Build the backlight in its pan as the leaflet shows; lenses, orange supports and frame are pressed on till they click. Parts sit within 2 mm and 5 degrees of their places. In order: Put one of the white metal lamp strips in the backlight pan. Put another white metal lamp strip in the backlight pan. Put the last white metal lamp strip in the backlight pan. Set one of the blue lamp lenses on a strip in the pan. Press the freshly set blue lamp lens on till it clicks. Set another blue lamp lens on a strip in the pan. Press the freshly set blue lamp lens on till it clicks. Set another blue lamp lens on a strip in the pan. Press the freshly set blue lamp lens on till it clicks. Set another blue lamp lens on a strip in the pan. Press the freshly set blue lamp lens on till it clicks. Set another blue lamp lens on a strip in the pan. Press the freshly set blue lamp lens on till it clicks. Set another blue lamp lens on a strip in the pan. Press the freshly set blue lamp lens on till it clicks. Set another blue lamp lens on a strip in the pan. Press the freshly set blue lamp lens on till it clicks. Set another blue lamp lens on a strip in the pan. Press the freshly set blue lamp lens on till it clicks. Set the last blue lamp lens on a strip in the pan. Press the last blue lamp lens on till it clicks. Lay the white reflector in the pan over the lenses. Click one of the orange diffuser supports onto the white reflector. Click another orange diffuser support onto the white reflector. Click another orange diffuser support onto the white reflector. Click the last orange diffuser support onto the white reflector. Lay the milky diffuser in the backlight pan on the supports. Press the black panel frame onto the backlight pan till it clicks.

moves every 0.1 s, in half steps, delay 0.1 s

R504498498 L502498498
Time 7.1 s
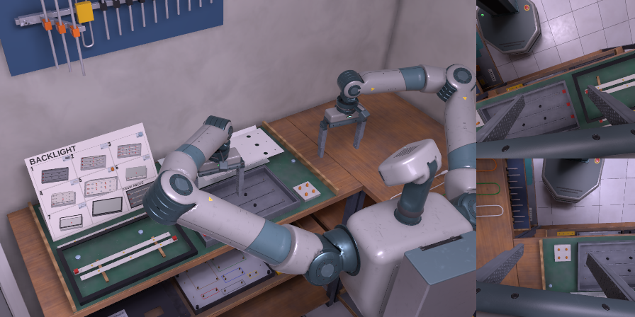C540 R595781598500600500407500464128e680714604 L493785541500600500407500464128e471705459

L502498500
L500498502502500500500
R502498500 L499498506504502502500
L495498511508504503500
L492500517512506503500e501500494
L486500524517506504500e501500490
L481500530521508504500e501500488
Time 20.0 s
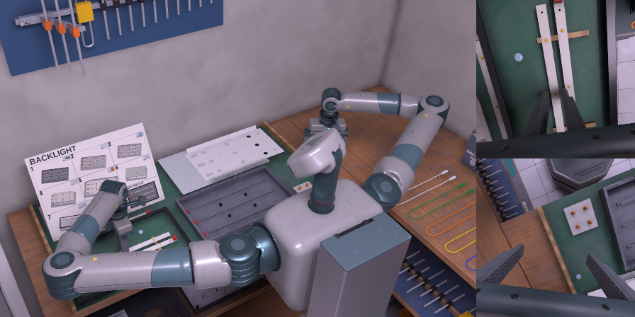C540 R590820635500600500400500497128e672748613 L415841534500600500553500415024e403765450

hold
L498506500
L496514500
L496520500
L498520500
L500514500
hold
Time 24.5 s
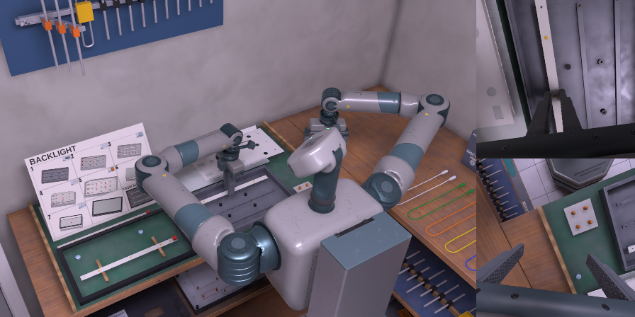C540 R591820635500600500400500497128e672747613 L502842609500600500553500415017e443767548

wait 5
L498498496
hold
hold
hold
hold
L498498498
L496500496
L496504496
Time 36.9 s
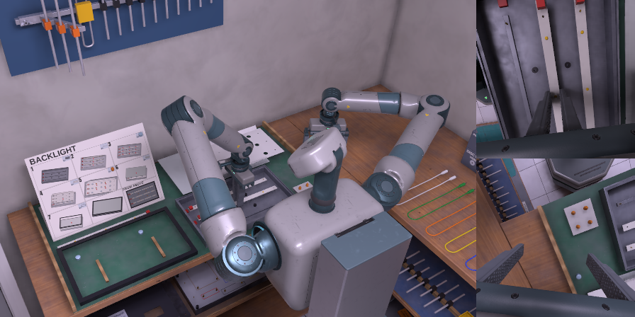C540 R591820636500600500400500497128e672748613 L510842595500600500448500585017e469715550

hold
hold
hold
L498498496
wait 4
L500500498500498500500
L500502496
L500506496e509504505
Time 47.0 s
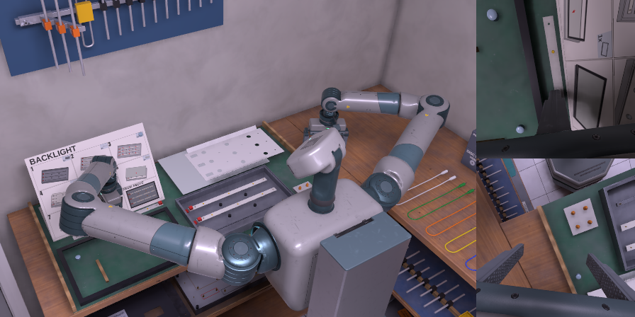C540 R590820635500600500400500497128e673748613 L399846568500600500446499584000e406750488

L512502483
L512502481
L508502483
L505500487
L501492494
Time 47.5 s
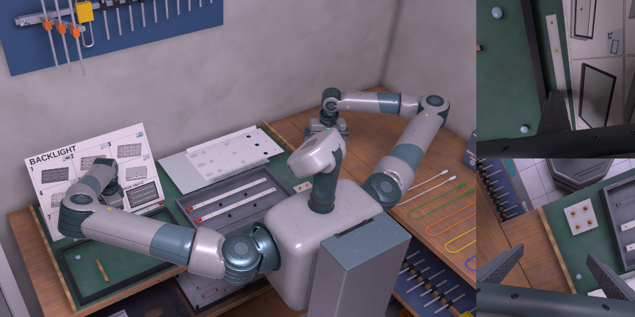C540 R591820635500600500400500497128e673748613 L401846566499600501446499584000e405750485

L500484498
L495482507
L491484513500500500522
L493490513
hold
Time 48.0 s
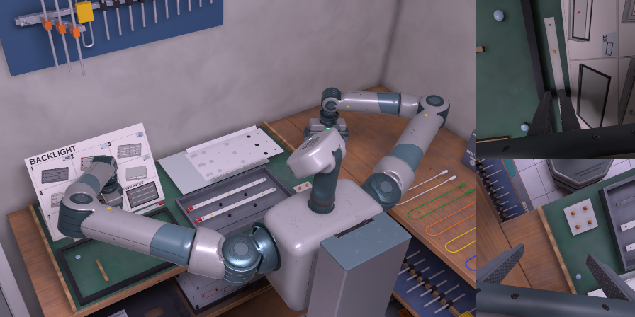C540 R590820635500600500400500497128e673748613 L400844567500600500446500584022e406749486

hold
hold
hold
L498504498500498500478
L498510500
L498516500
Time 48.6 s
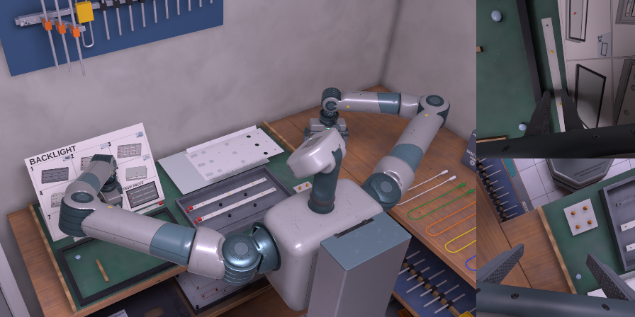C540 R590820635500600500400500497128e673748613 L400844568500600500446500584000e406749487

L498516500500498500500
L500512498
hold
L503504494
L505504489
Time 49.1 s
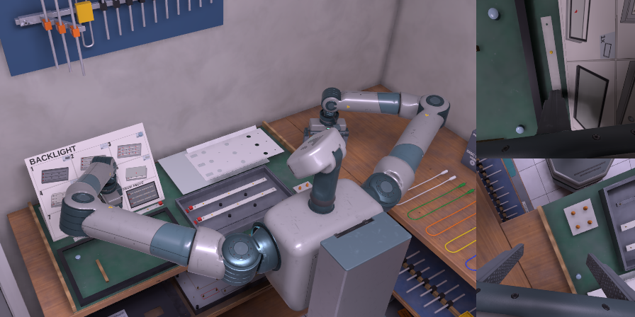C540 R591820635500600500400500497128e673748613 L399846568500600500445500584000e406750487

L509504487
L510504483
hold
hold
L503494494
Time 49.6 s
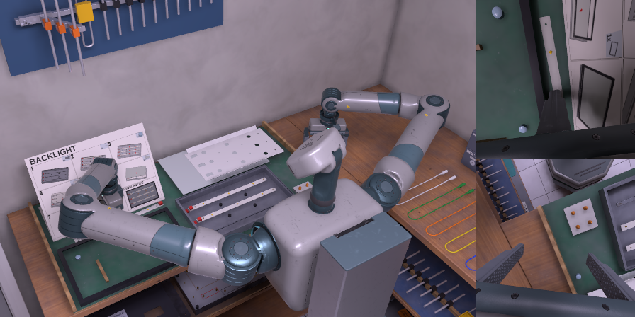C540 R591820635500600500400500497128e673748613 L401846567499600501445499583000e405750486

L502486496498500500522
L496484502
L493484509500500500500e505488514
L495490509e504496516
Le503496514
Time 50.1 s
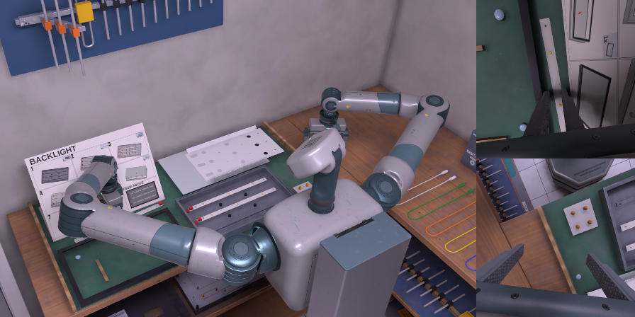C540 R590820635500600500400500497128e673748613 L400844567500600500445500584022e406749487

hold
L500498500
hold
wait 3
L502504498500498500500
L502508498500494500500
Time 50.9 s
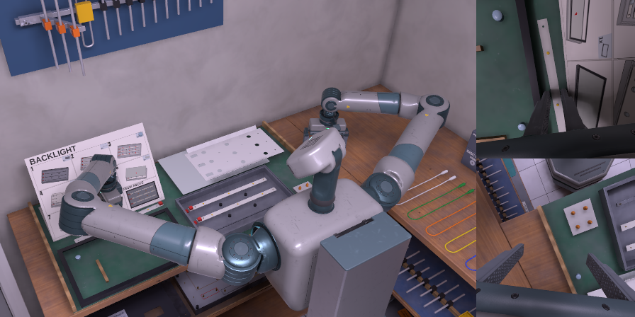C540 R590820635500600500400500497128e673748613 L400844568500600500445500583022e406748487

L502512498
L500514498
L500510498
hold
hold
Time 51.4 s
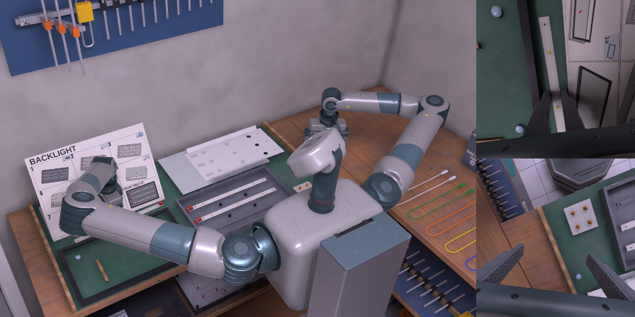C540 R590820635500600500400500497128e673748613 L400846568500600500443500582022e406750488

L500500498500500500478
hold
hold
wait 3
L502478498
L506456497500502500500
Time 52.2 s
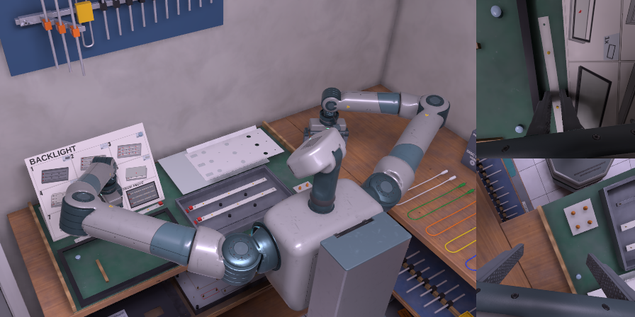C540 R590820635500600500400500497128e673748613 L400846568500600500443500582017e406750488

L528432495502514500500
L556426492500532500500
L591442487500554500500
L619466484500572500500
L637486480500586500500e505482506
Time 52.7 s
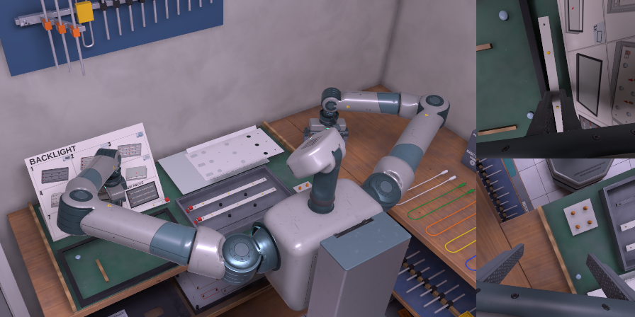C540 R590820635500600500400500497128e673748613 L411835567499600500464499593017e406744484

L645496481500592500500
L649498481498596498500
L649498479498596498500
L649498479498598498500
L649498479500598498500e518492554
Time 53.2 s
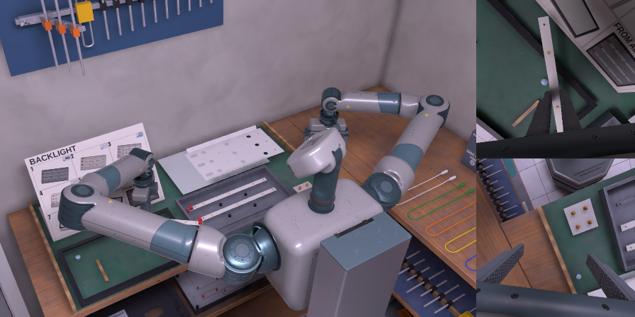C540 R590820635500600500400500497128e672748613 L437834564499600500520500598017e407741489

L649498481500598498500e523488566
L651498487500596498500e528486578
L648498495500596498500e538486593
L645500505500596498500
L638500516498598498500
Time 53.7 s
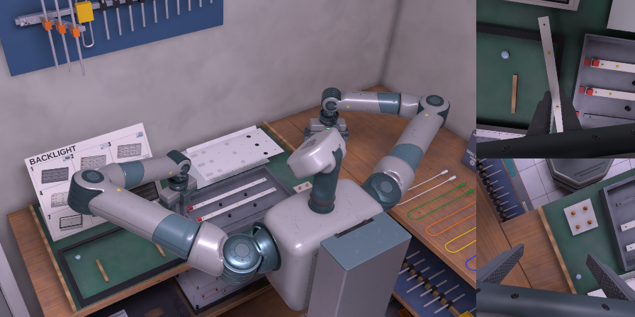C540 R591820635500600500400500497128e672748613 L466834561499600500576501565017e413738504

L631500527498598498500
L622500536500598498500
L617500542500598498500e567504608
L611498545500598498500e571502601
L607498547500598498500e574504597
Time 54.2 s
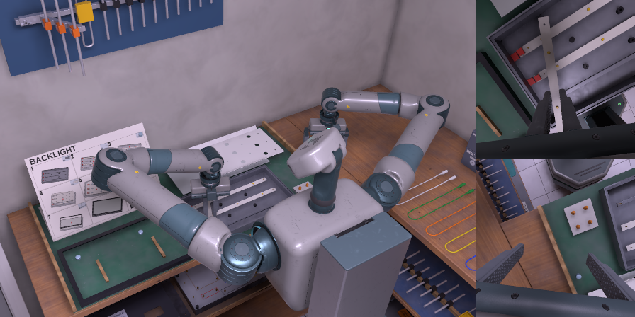C540 R591820636500600500400500497128e672748613 L490835568499600500600501504017e426738526

L605498548502598500500
L605498548502598500500
L608498549502598500500
L609502547500596498500
L599510542500584498500
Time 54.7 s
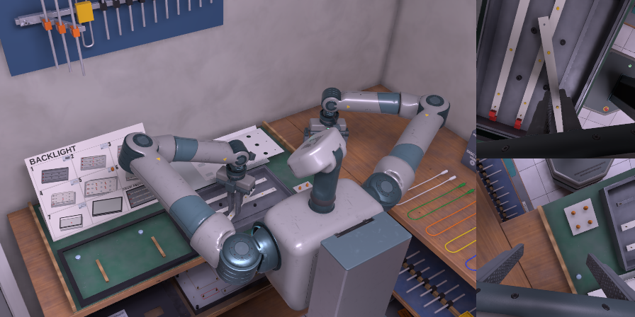C540 R591820635500600500400500497128e672748613 L513835579499600500577501436017e442740543

L580522534500568498500
L553532523502544500500e548528541
L527538511502524500500e531528527
L510530503e513518513
hold
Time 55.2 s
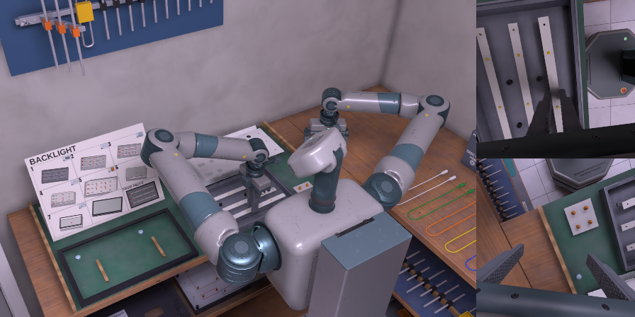C540 R591820636500600500400500497128e672748613 L524840584499600500553500415017e451745552

hold
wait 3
L500498498
L500500498
L500502498500502500500
L500504498
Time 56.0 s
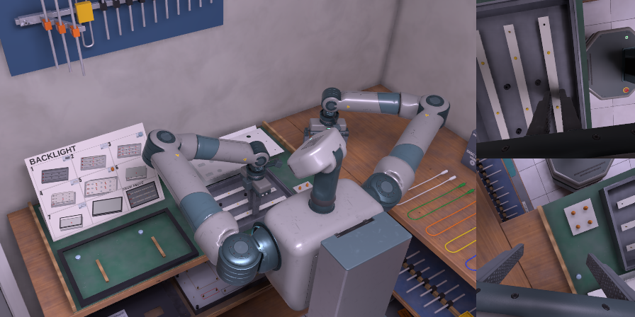C540 R591820636500600500400500497128e672748613 L524842584499600500553500415017e451746552

L498508498
L498510498
L498512498
L500510498
L500506498
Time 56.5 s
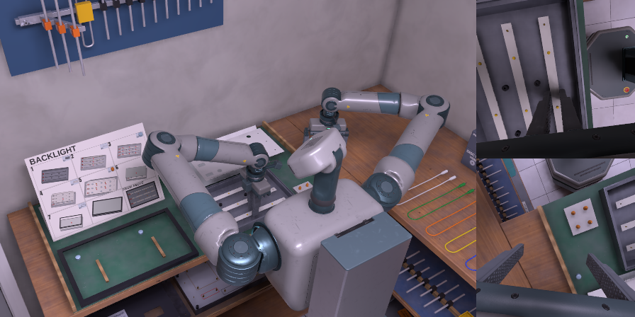C540 R591820635500600500400500497128e672748613 L524844584499600500553500415017e451747552

hold
hold
L500500498500500500511
hold
hold
hold
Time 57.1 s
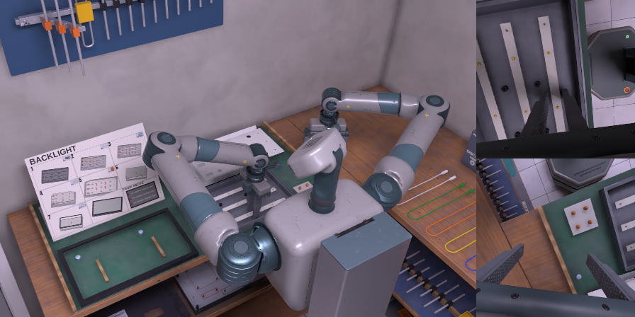C540 R591820636500600500400500497128e672748613 L524844584499600500552500415028e451748552

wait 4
L498500496
hold
hold
L500476498
L496456496
L471436491
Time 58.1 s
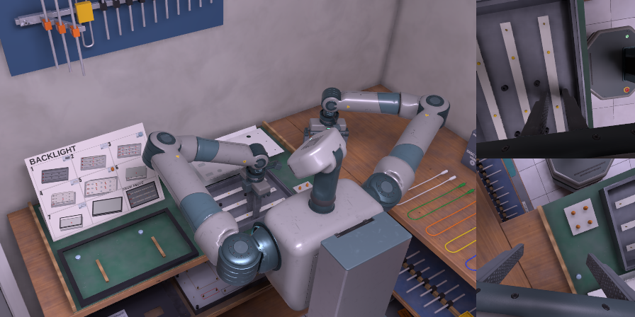C540 R591820636500600500400500497128e672748613 L524841584499600500552500415028e451746552

L442434484
L407450473
L380470468e409482419
L365488461e400494406
L359494460e403496399
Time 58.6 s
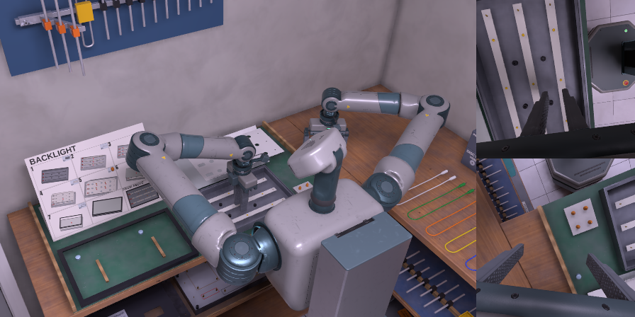C540 R590820635500600500400500497128e672748613 L507833580500600500552500415028e437741539

L357496460
L357496460
L355498460
L355500460
L355500460e434510386
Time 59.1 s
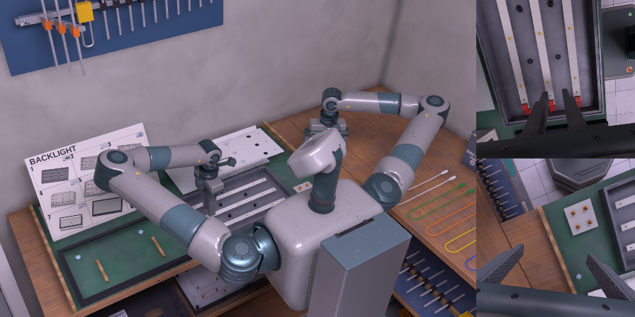C540 R591820635500600500400500497128e673748613 L476833572500600500552500415028e419742517

L355500460e442510387
L355498460e451508390
L355498460
L355498460
L357498460
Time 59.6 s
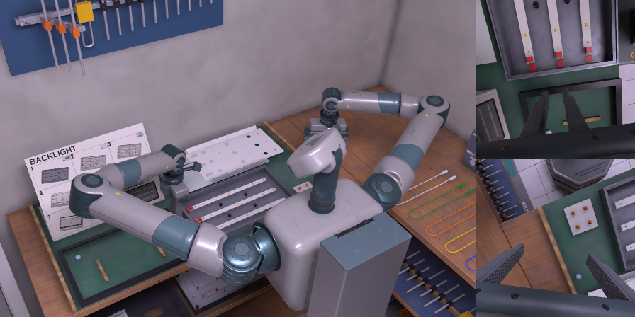C540 R591820635500600500400500497128e673748613 L448833565500600500552500415028e409744495

L361500462
L370504463e482512425
L396518470e486518443
L426532479e491520467
L456542486e495524488
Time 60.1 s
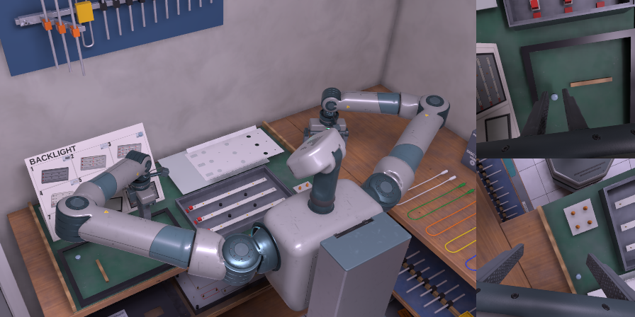C540 R590820635500600500400500497128e673748613 L427835560500600500552500415028e404748480

L477544492e498518502
L491532495e498516504
Le501508508
hold
hold
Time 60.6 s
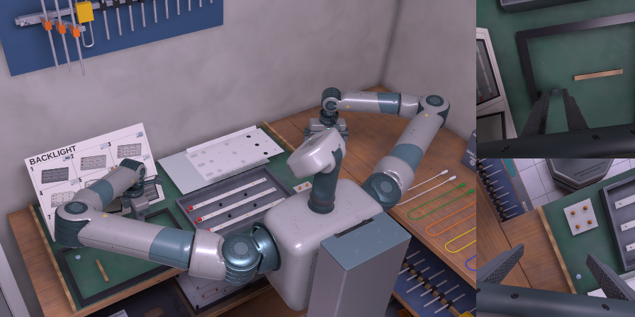C540 R590820635500600500400500497128e672748613 L424841559500600500552500415028e404751479

hold
hold
L502508500
L504516500
L504524500
L502522500
